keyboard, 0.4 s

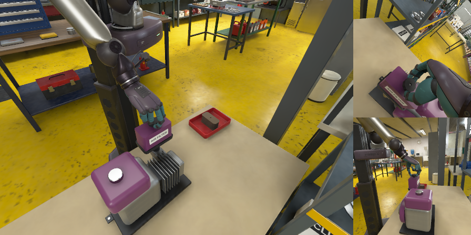R -76 391 421, 0 100 0, 82 0 -58, 28, tips 15 24 125, 24 68 126, 6 67 126, -10 40 66, -21 39 59. Base. Camera 674, 1 67 75, 100 -1 0

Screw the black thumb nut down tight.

> e18 x19 thumb 4 32 -16 index -2 -17 -7 middle -1 -16 -9 ring 0 0 -3 little 0 0 -3
